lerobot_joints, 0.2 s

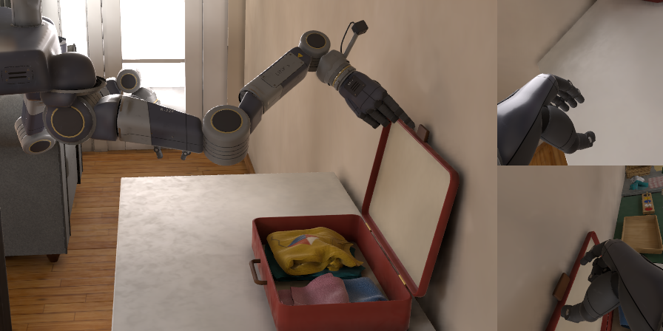R joints 25 87 -58 54 7 -94 130, 729 -382 388, 76 -20 -62, -25 -97 1, 50, tips 15 2 124, 15 91 125, 6 44 75, -10 40 66, -22 39 60. L joints 84 41 -77 116 51 -81 -8, 427 264 123, 0 0 -100, -92 40 0, 50, tips 14 -15 124, 21 -79 125, 4 -80 125, -13 -79 121, -28 -82 109. Torso joints 549. Base. Camera -180 -1695 858, 37 86 -35, 92 -39 2
{"right_j1.pos": 25.0, "right_j2.pos": 86.6, "right_j3.pos": -57.9, "right_j4.pos": 53.7, "right_j5.pos": 7.2, "right_j6.pos": -94.1, "right_j7.pos": 130.0, "right_grip.pos": 52, "right_thumb_x.pos": 15.5, "right_thumb_y.pos": 2.2, "right_thumb_z.pos": 124.1, "right_index_x.pos": 15.3, "right_index_y.pos": 90.7, "right_index_z.pos": 125.1, "right_middle_x.pos": 6.3, "right_middle_y.pos": 43.5, "right_middle_z.pos": 74.5, "right_ring_x.pos": -9.9, "right_ring_y.pos": 40.0, "right_ring_z.pos": 66.4, "right_little_x.pos": -21.7, "right_little_y.pos": 38.9, "right_little_z.pos": 60.0, "left_j1.pos": 84.5, "left_j2.pos": 40.6, "left_j3.pos": -77.4, "left_j4.pos": 116.4, "left_j5.pos": 51.3, "left_j6.pos": -80.9, "left_j7.pos": -8.1, "left_grip.pos": 52, "left_thumb_x.pos": 14.4, "left_thumb_y.pos": -14.8, "left_thumb_z.pos": 124.2, "left_index_x.pos": 20.9, "left_index_y.pos": -79.3, "left_index_z.pos": 125.2, "left_middle_x.pos": 3.7, "left_middle_y.pos": -79.7, "left_middle_z.pos": 125.2, "left_ring_x.pos": -12.8, "left_ring_y.pos": -79.5, "left_ring_z.pos": 121.3, "left_little_x.pos": -27.7, "left_little_y.pos": -81.9, "left_little_z.pos": 109.3, "t1.pos": 549.4, "forward.pos": 0.0, "left.pos": 0.0, "turn_left.pos": 0.0}

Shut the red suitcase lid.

{"right_j1.pos": 24.4, "right_j2.pos": 86.9, "right_j3.pos": -57.9, "right_j4.pos": 52.4, "right_j5.pos": 6.9, "right_j6.pos": -93.8, "right_j7.pos": 130.3, "right_grip.pos": 52, "right_thumb_x.pos": 15.4, "right_thumb_y.pos": 2.1, "right_thumb_z.pos": 124.1, "right_index_x.pos": 15.2, "right_index_y.pos": 90.9, "right_index_z.pos": 125.1, "right_middle_x.pos": 6.3, "right_middle_y.pos": 43.5, "right_middle_z.pos": 74.6, "right_ring_x.pos": -9.9, "right_ring_y.pos": 40.0, "right_ring_z.pos": 66.5, "right_little_x.pos": -21.5, "right_little_y.pos": 38.9, "right_little_z.pos": 60.1, "left_j1.pos": 84.5, "left_j2.pos": 40.6, "left_j3.pos": -77.4, "left_j4.pos": 116.4, "left_j5.pos": 51.4, "left_j6.pos": -80.9, "left_j7.pos": -8.2, "left_grip.pos": 52, "left_thumb_x.pos": 14.7, "left_thumb_y.pos": -15.2, "left_thumb_z.pos": 124.2, "left_index_x.pos": 20.9, "left_index_y.pos": -79.5, "left_index_z.pos": 125.2, "left_middle_x.pos": 3.7, "left_middle_y.pos": -79.8, "left_middle_z.pos": 125.1, "left_ring_x.pos": -12.7, "left_ring_y.pos": -79.7, "left_ring_z.pos": 121.3, "left_little_x.pos": -27.9, "left_little_y.pos": -81.4, "left_little_z.pos": 109.3, "t1.pos": 549.4, "forward.pos": 0.0, "left.pos": 0.1, "turn_left.pos": 0.0}
